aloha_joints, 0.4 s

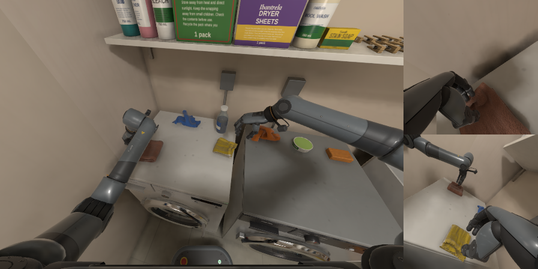R joints 50 77 -52 109 107 -48 -30, 570 -196 1025, 2 11 -99, 45 89 10, 31, tips 17 23 124, 26 71 125, 6 71 124, -15 71 121. L joints 25 23 -13 86 0 -101 90, 614 337 919, 5 -19 -98, -24 -96 17, 31, tips 17 -23 123, 26 -71 125, 6 -71 124, -15 -71 121. Torso joints 721. Base. Head 0 46. Camera 131 1 1477, 70 0 -72, 0 -100 0
[0.443, 0.395, -0.226, 1.503, 0.002, -1.759, 1.573, 0.32, 0.017, -0.023, 0.123, 0.026, -0.071, 0.125, 0.006, -0.071, 0.124, -0.015, -0.071, 0.121, 0.868, 1.349, -0.905, 1.898, 1.875, -0.835, -0.528, 0.33, 0.017, 0.023, 0.124, 0.026, 0.071, 0.125, 0.006, 0.071, 0.124, -0.015, 0.071, 0.121, 0.721, 0.000, 0.000, 0.000, -0.001, 0.801]

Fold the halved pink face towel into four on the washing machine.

[0.443, 0.362, -0.278, 1.543, -0.060, -1.810, 1.612, 0.32, 0.017, -0.023, 0.123, 0.025, -0.070, 0.124, 0.006, -0.071, 0.124, -0.015, -0.071, 0.121, 0.870, 1.348, -0.907, 1.899, 1.872, -0.835, -0.525, 0.33, 0.017, 0.023, 0.124, 0.025, 0.070, 0.125, 0.006, 0.070, 0.124, -0.014, 0.070, 0.121, 0.721, 0.000, 0.000, 0.000, -0.001, 0.801]
